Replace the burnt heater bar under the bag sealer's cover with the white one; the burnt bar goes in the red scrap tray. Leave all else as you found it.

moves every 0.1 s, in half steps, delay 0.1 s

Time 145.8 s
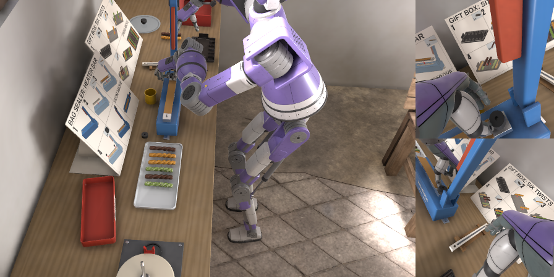C547 R482776675500600500411500455096t515488623i521606624m504606625r487607622e574733675 L465790614501599516600500497033t498480622i524431625m507431625r490460566e498744530

L568498531t519495502e520514520
L551500465t517490500e511520459
L515500418t503498500e497514416
L465504423t499500500m498508498e486500430
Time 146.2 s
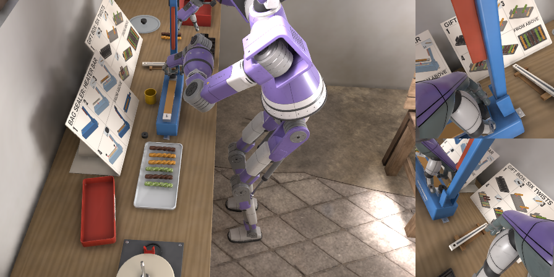C547 R482776676500600500411500455096t515488623i521606624m504606625r487607622e575733675 L474789614500598518600501496035t518475624i525428626m508422627r490460566e500746531

L440504472m499507499e483486480
L450500544m500502500e489482543
L487498586m500500501e504484585
L537498571m500499500e515500563
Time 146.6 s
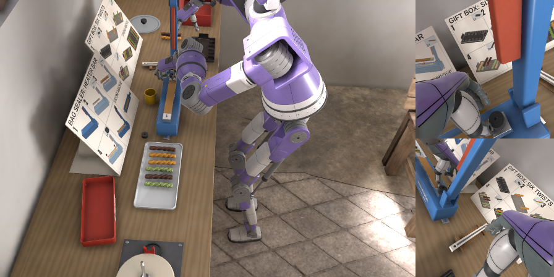C547 R482776675500600500411500455096t515488623i521606624m504606625r487607622e575733675 L465790612501599516600500497031t504477623i524431625m506432625r490460566e498745526

L569498533t519496502e520514522
L550500466t518491501e510520461
L515500418t503498500e497514416
L465504423t499500500m499508498e487500429
